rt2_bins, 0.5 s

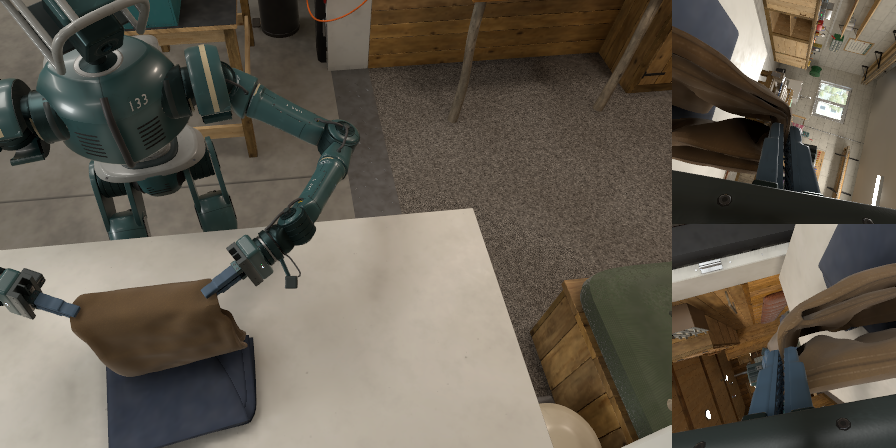R 499 -126 236, 49 83 -26, -14 -22 -97, 4. L 529 124 233, 35 -92 -19, 7 -18 98, 4. Base. Camera 1024 226 1086, -55 17 -82, 29 96 0

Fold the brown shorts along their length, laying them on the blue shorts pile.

0 154 127 120 129 128 139 255 143 128 118 128 128 139 255 128 128 128
